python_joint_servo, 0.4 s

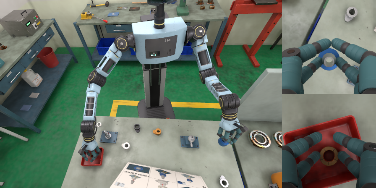R joints 36 49 -34 59 -133 50 -69, 613 -526 34, 51 -19 -84, -36 -93 0, 15, tips 19 -18 129, 19 14 128, -19 23 131, -19 -23 131. L joints 44 10 -15 78 6 -89 113, 673 246 178, 52 12 -84, 22 -98 0, 0, tips 19 11 128, 19 -5 127, -19 -17 131, -19 18 131. Torso joints 781. Base. Camera 870 -186 923, -61 2 -79, 13 99 -7
right.servo_j([0.634, 0.860, -0.590, 1.023, -2.327, 0.876, -1.205])
right.gripper.move(0.015)
right.move_thumb(0.019, -0.018, 0.129)
right.move_index(0.019, 0.014, 0.128)
right.move_middle(-0.019, 0.023, 0.131)
right.move_ring(-0.019, -0.023, 0.131)
left.servo_j([0.772, 0.175, -0.256, 1.354, 0.105, -1.546, 1.968])
left.gripper.move(0.000)
left.move_thumb(0.019, 0.011, 0.128)
left.move_index(0.019, -0.005, 0.127)
left.move_middle(-0.019, -0.017, 0.131)
left.move_ring(-0.019, 0.018, 0.131)
torso.move(0.781)
base.move(0.000, 0.000, 0.000)

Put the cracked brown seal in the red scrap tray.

right.servo_j([0.632, 0.853, -0.593, 1.011, -2.331, 0.865, -1.205])
right.gripper.move(0.037)
right.move_thumb(0.019, -0.027, 0.131)
right.move_index(0.019, 0.027, 0.131)
right.move_middle(-0.019, 0.027, 0.131)
right.move_ring(-0.019, -0.027, 0.131)
left.servo_j([0.772, 0.175, -0.256, 1.355, 0.105, -1.548, 1.968])
left.move_thumb(0.019, 0.011, 0.129)
left.move_middle(-0.019, -0.005, 0.126)
left.move_ring(-0.019, 0.005, 0.127)
